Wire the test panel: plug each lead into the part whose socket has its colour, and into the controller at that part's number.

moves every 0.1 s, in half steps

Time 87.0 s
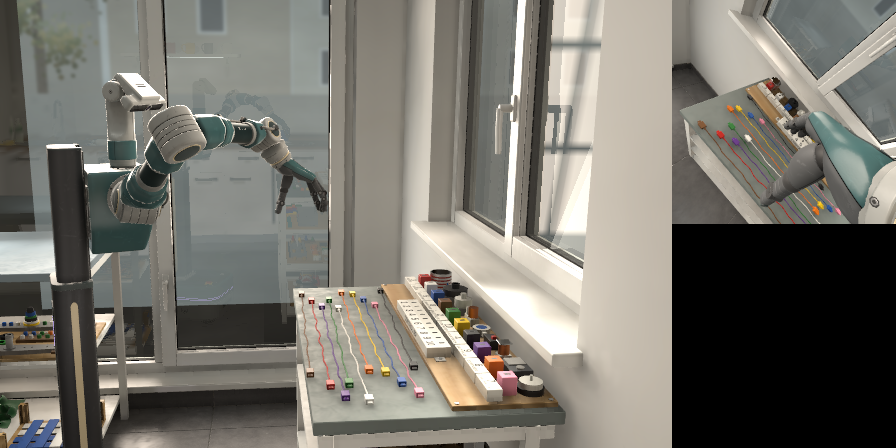C512 R479584698500600500591500541096t515488623i521606624m504606625r487607622l472604602e418531614

R496498502
Rm500498500
Ri498500500m500481499r500489501l500498501
R498500500i496500500m500456485r500458494l502476507
Ri495500500m502445462r502437467l506446496
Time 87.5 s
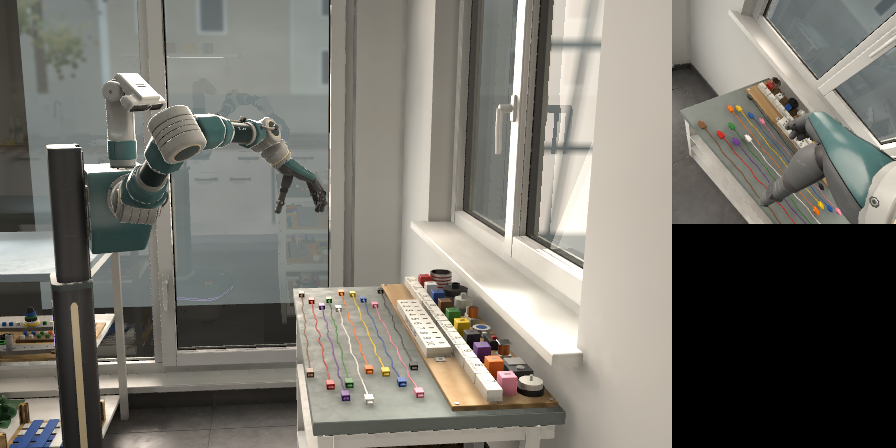C512 R479584699500600500591500541091t515488623i519605624m504583622r487590622l472597606e418531614

Rm502459456r503450448l507439468
Ri498500500m502483469l505462455
Rl501489465
Rm500499494l500500486
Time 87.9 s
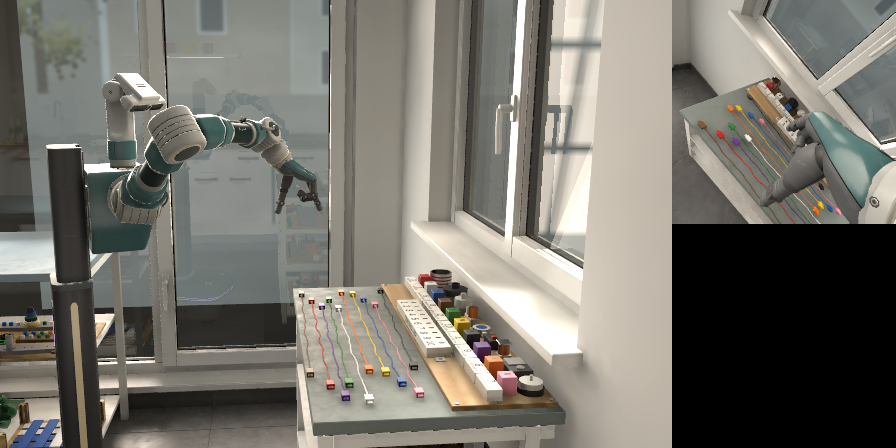C512 R479584698500600500591500541072t515488623i516605624m506544579r490540571l479538566e418531614

Rm500500496r500501495l501500495
R496494502l501501496
R496484502l500501497e500488498
R498470502r500500499l500501499e500474498
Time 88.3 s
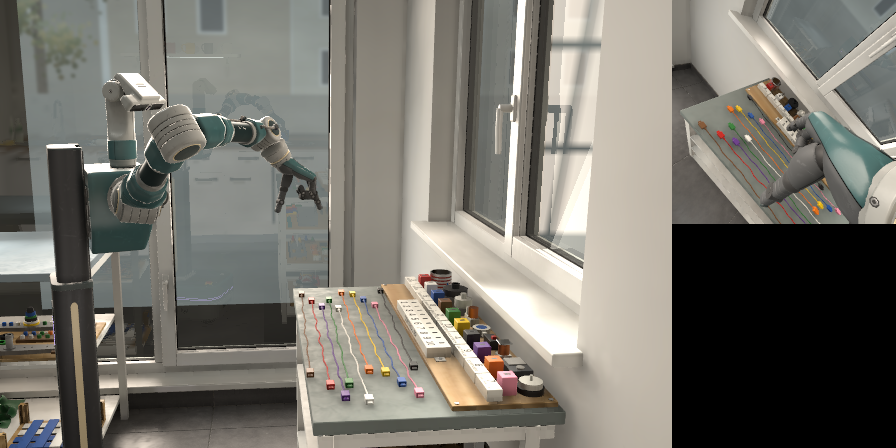C512 R479583699500600500591500541072t515488623i515605624m506544575r490541566l479539560e418529614

R498458502e500466496
R496448500e498462496
R496448500e498460496
R498454502e500460498
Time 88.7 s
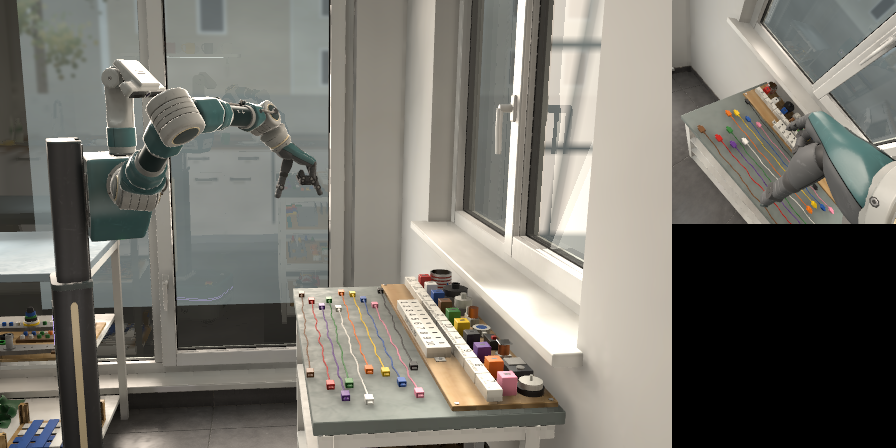C512 R479574698500600500591500541072t515488623i515605624m506544575r490540566l479539560e417520614

R498460502e502464498
R498462502e502466496
R496462500e500466496
R496462500e500464496
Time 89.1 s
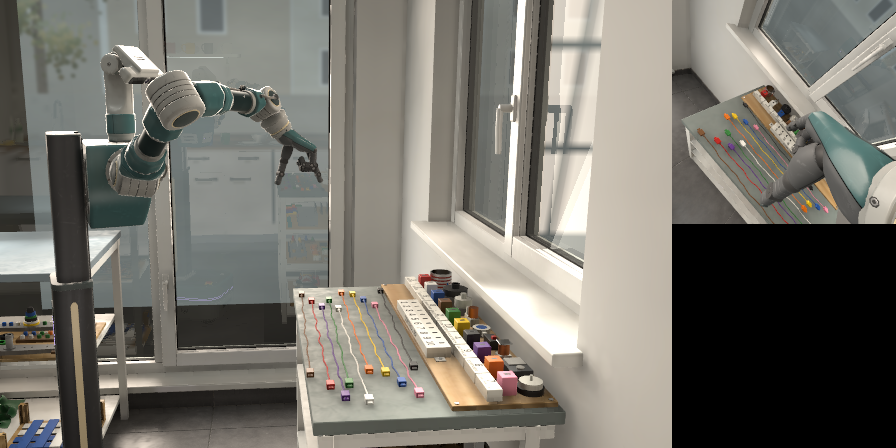C512 R479564699500600500591500541072t515488623i515605624m506544575r490540566l479539560e418512614

R496456500e500462496
R496454502e500460496
R496456502e500462498
R498464502e502466498
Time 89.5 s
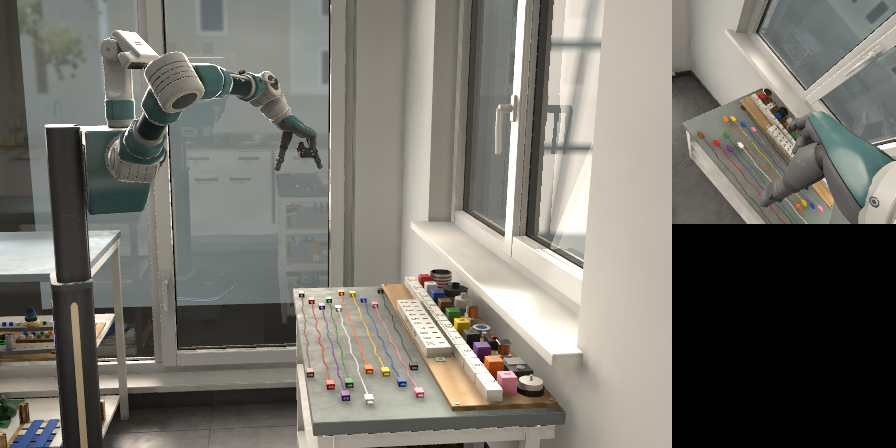C512 R479556698500600500591500541072t515488623i515605624m506544575r490540566l479539560e417503614

R498472502e504470496
Re504482496
R496496500
hold
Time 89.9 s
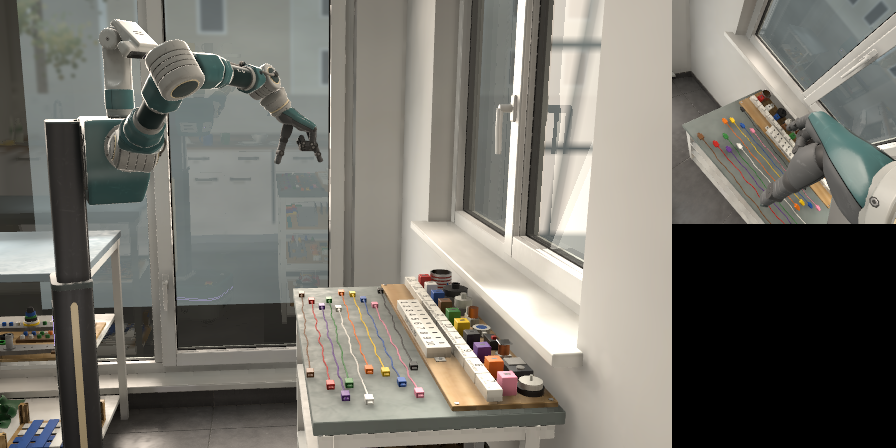C512 R479552699500600500591500541072t515488623i515606624m506544575r490540566l479539560e418498614

hold
hold
hold
B502497498
B506492495
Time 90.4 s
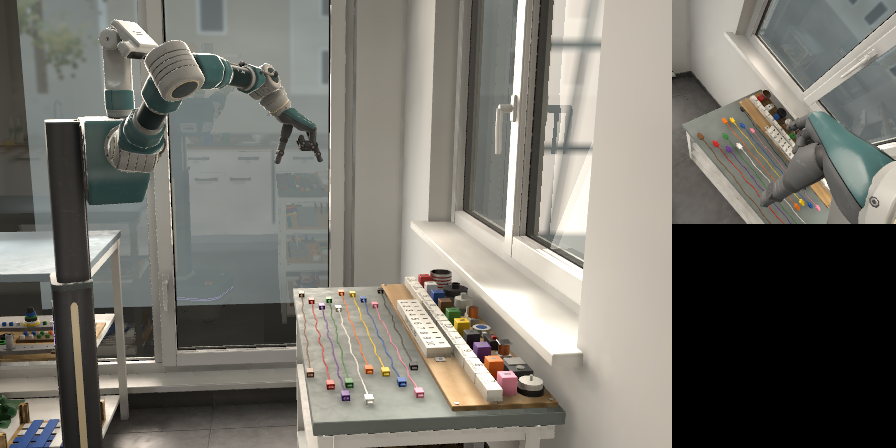C512 R479552698500600500591500541072t515488623i515606624m506544575r490540566l479539560e418498613

B510484490
B515477485
B519470480
B523464477
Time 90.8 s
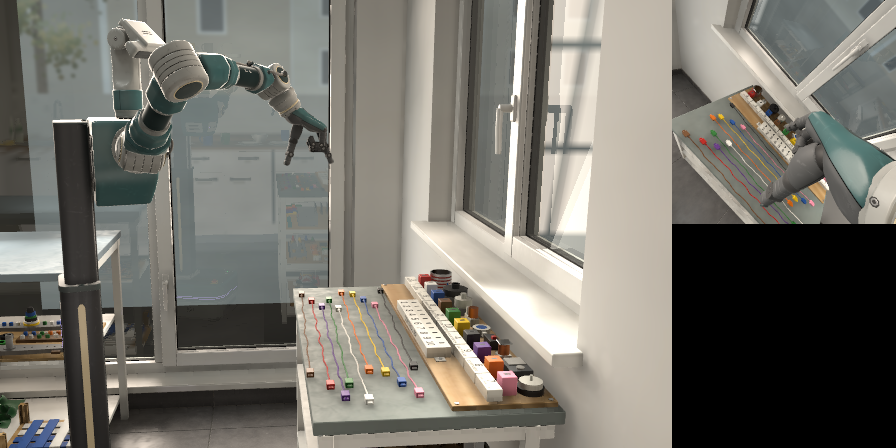C512 R488552687500600500593500537072t515488623i515606624m506544575r490540566l479539560e423499604

B526459475
B528456472
B529453470
B530452469
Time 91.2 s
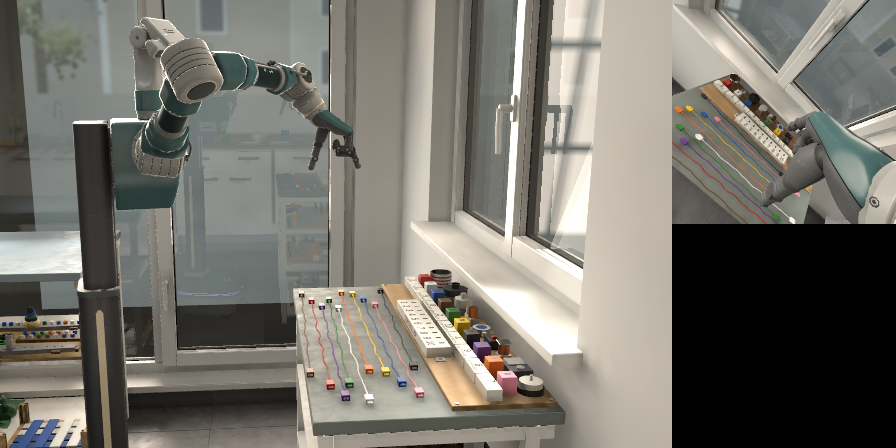C512 R502552666500600500595500530072t515488623i515606624m506544575r490540566l479539560e433498586

B531451469
B531451468
B529453470
B527456472
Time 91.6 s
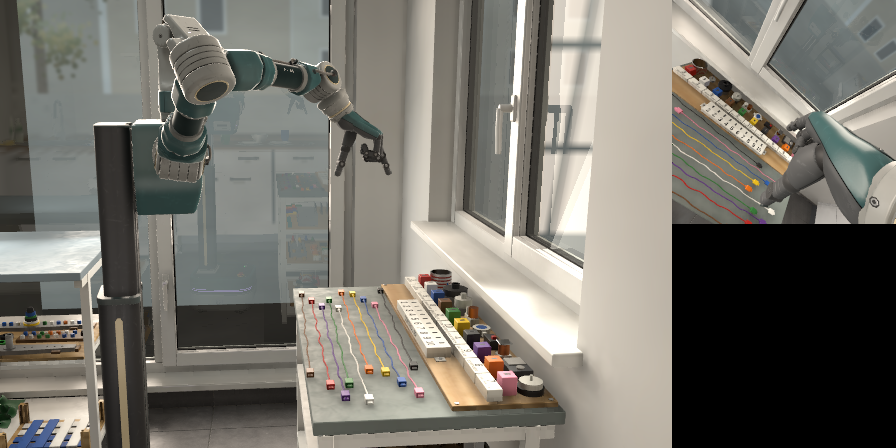C512 R520552634500600500598500520072t515488623i515606624m506544575r490540566l479539560e442498565

B525460474
B523465477
B519471481
B515477485
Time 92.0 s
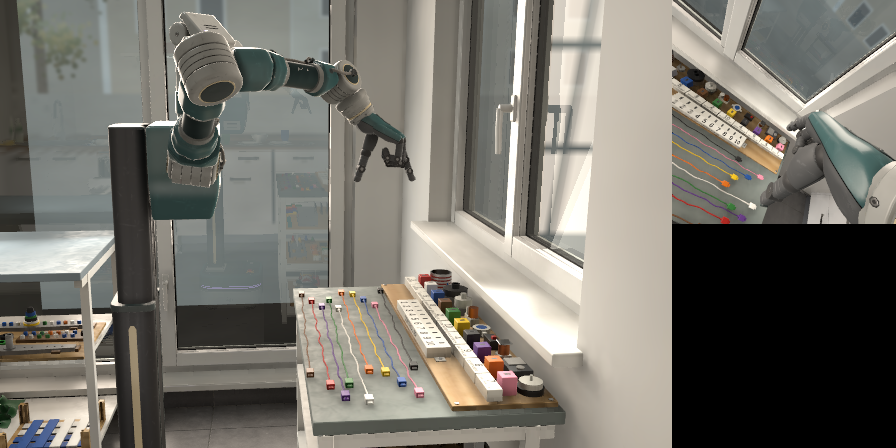C512 R530552612500600500599500513072t515488623i515606624m506544575r490540566l479539560e447498548

B511483489
B507490494
hold
hold
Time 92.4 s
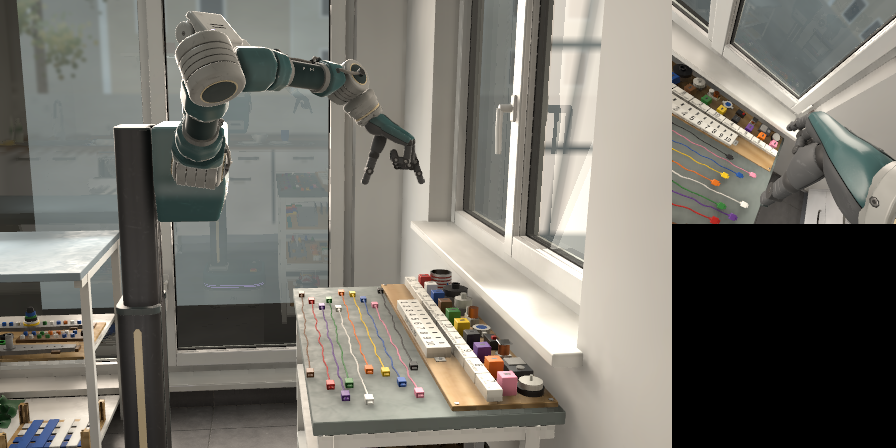C512 R533552605500600500599500511072t515488623i515606624m506544575r490540566l479539560e449498543

hold
hold
hold
hold
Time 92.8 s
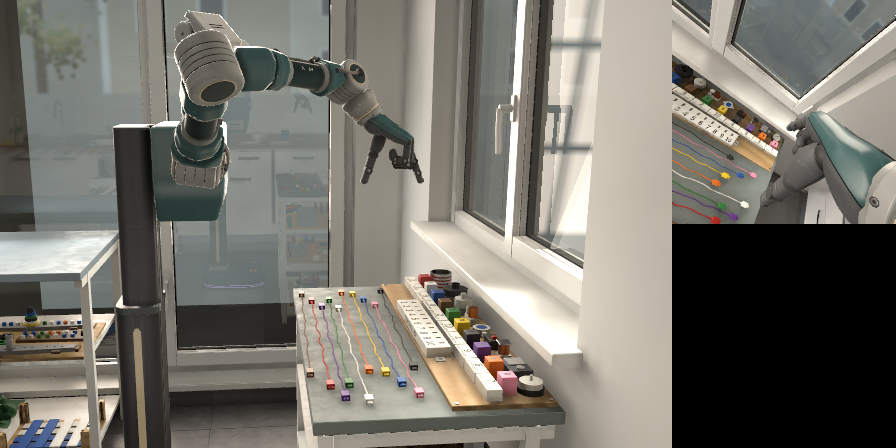C512 R533552605500600500599500511072t515488623i515606624m506544575r490540566l479539560e449498543

hold
hold
hold
B500495500
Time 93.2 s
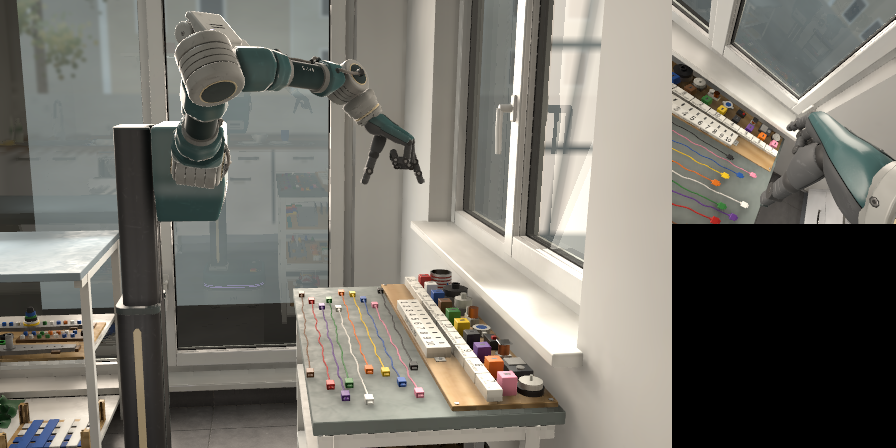C512 R533552605500600500599500511072t515488623i515606624m506544575r490540566l479539560e449498543

B499487500
R498500498 B498480500
B498481500
hold
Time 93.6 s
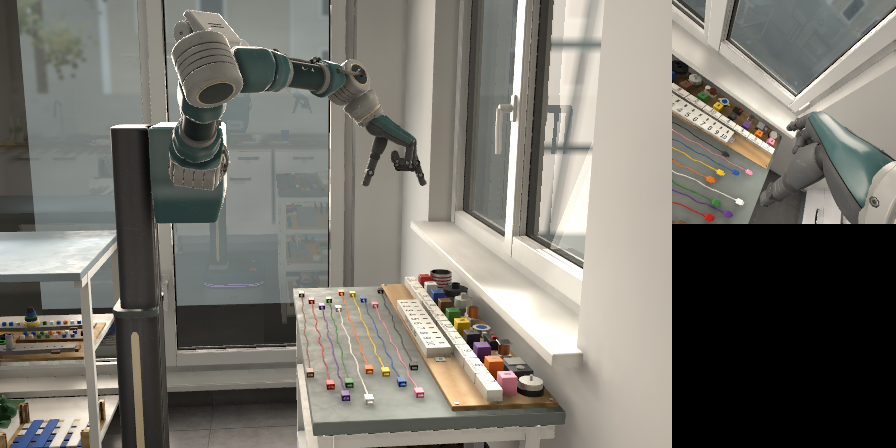C512 R533552599500600500599500511072t515488623i515606624m506544575r490540566l479539560e449499536

hold
hold
hold
hold
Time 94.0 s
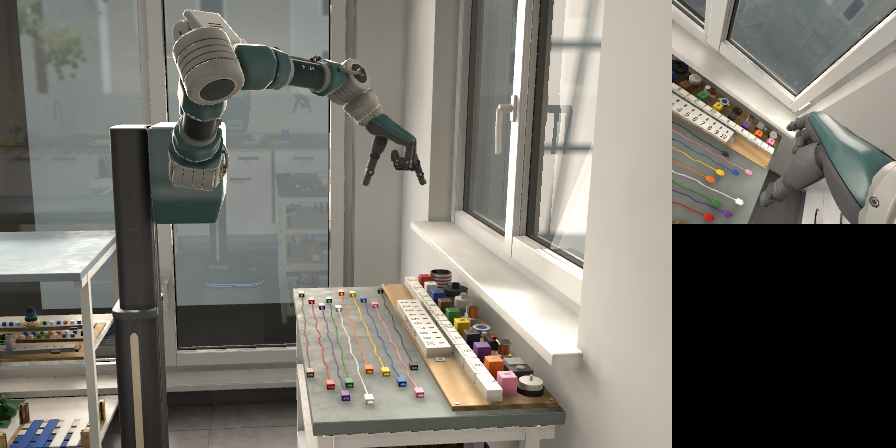C512 R533552600500600500599500511072t515488623i515606624m506544575r490540566l479539560e449497537

hold
hold
hold
hold
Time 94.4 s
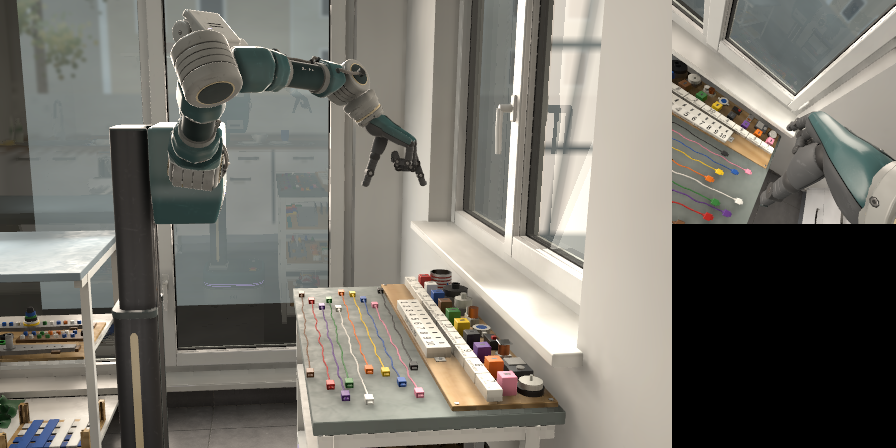C512 R533552598500600500599500511072t515488623i515606624m506544575r490540566l479539560e449498536

hold
R507514518t500503501i500498501
R518532535t500508501i500492501
R529544550t500511501i500488501
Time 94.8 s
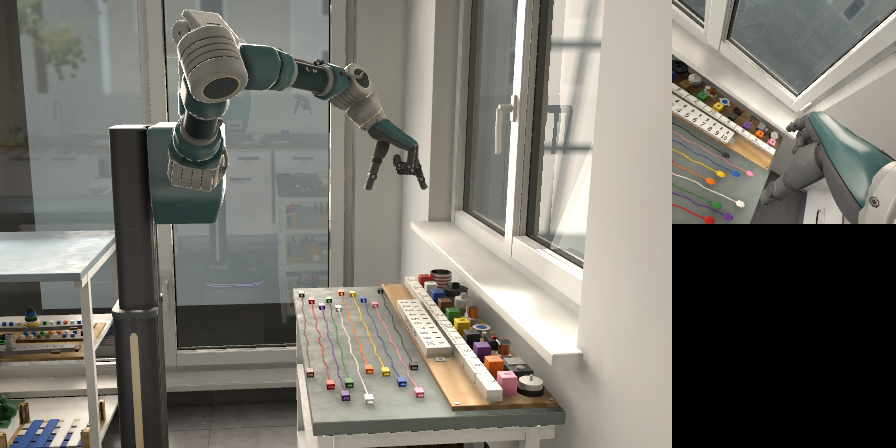C512 R535555602500600500599500511066t515491624i515602625m506544575r490540566l479539560e453496539

R531546552t500511500i500489500
R518530535t500512500i500493499
Rt500512500i500492499
R494498500t500514500i500488500
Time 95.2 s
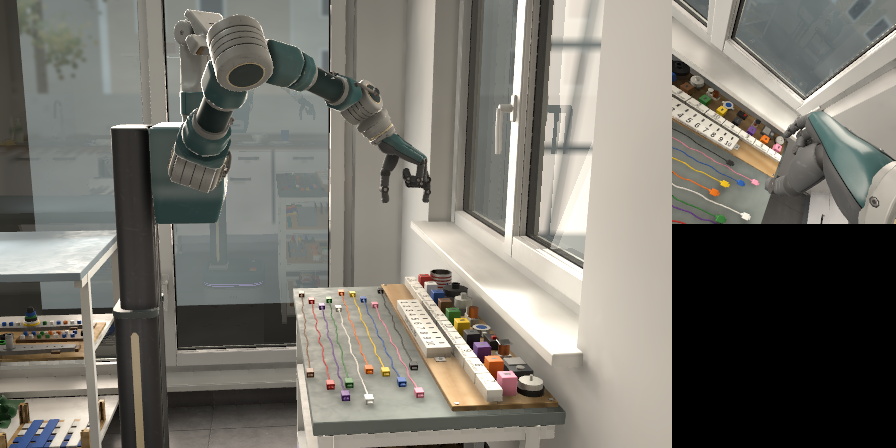C512 R540562609500600500599500512045t515506624i515589625m506544575r490540566l479539560e460492545

Rt500512500i500488500
Rt500511500i500488500
R500500502t500509500i500488500
R500500492500504500500t500508500i500489500
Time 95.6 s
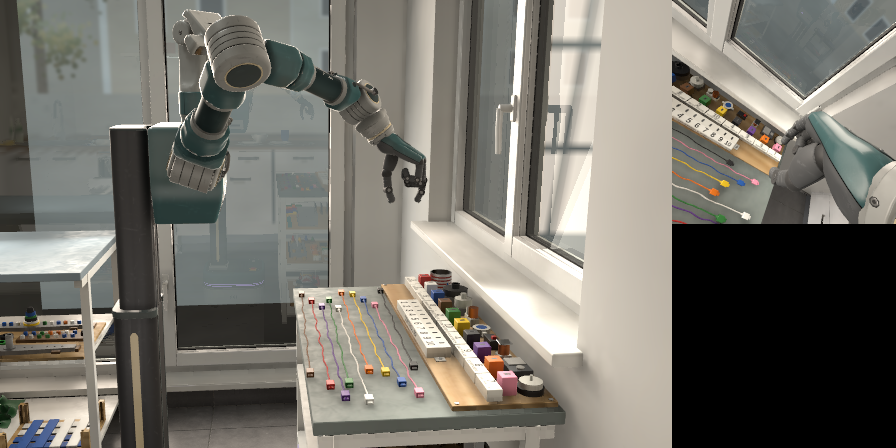C512 R540562609500600500599500511023t515520624i516573625m506544575r490540566l479539560e460492545

R499500474500508498500t500508500i500495500
R498500458498510498500t500503500i500496500
R497500446498512498500t500503500
R496504436498516496500t501508498i501490498m500500499r500500499l500500499e468520472
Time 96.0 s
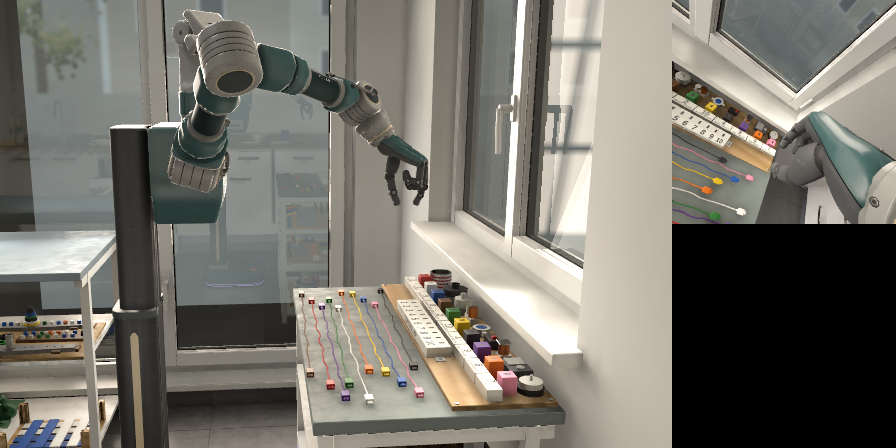C512 R540562600501600500600499504013t515527624i516566626m506544574r490540566l479539560e457495541

R494510424498518496500t500501500i500499500m500500499r500499500l500500499e462524468
R489516418500520498500t499500500i499501500m501500500l500499500e460534462
R485524415500522500500m500500501l500500501e458544458
R481534415500524502500e458552458
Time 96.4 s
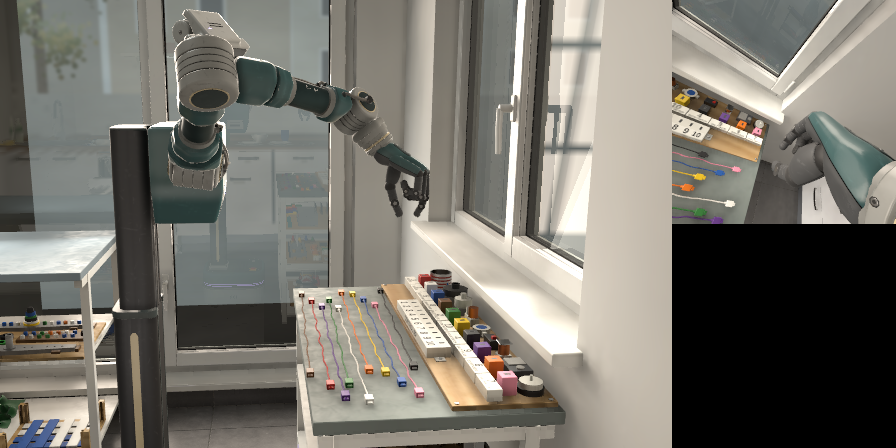C512 R539565584503600499600497491010t515529624i516564625m507544574r490540566l479539559e448501533

R477542419502522502500r500501500e460562458
R474552429504520504500e464570460
R473564443504518504500e470578464
R474574459504516506500e480586467
